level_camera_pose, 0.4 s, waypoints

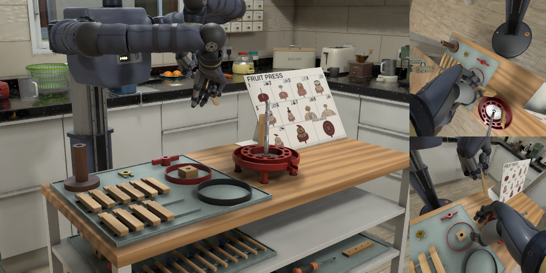R -21 260 1301, -33 94 5, 36 8 93, 29, tips 15 25 124, 23 69 125, 7 69 125, -10 39 65, -22 40 58. L -17 198 1453, 52 85 5, 83 -52 21, 3, tips 15 -39 125, 21 -58 123, 4 -57 121, -10 -40 66, -21 -39 59. Base. Camera 499, 0 27 96, 100 0 0
R495565575467594505536508593029t500500500i500500500m500500500r500500500l500500500 L496549613552585505583448521003t500500500i500500500m500500500r500500500l500500500 B500500500

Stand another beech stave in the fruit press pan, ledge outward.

R491574550486599498554509584029i500499500r500501502l500499501 L524546613532594511575468558000t500487495i500506498m500504498
